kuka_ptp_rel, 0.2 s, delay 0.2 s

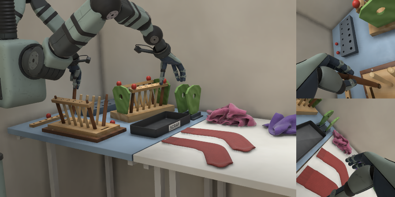R joints 164 49 12 111 39 -7 -42, 502 -359 252, -1 0 -100, 100 0 -1, 81, tips 13 -10 103, 18 89 104, 3 90 105, -11 90 102. L joints 151 -4 24 122 36 -19 45, 435 172 184, -22 -2 -98, -74 -64 18, 8, tips 13 -26 104, 20 -46 106, 5 -48 106, -8 -36 47. Torso joints 724. Base. Camera -658 -1449 531, 67 71 -21, 72 -70 -4

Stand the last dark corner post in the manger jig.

R: PTP_REL {A1 0.11, A2 0.06, A3 -0.06, A4 0.06, A5 0.03, A6 0.01, A7 -0.03}
L: PTP_REL {A1 -0.03, A2 -0.05, A3 0.02, A4 -0.01, A5 0.00, A6 0.02, A7 0.05}
L: GRIP(0.0)
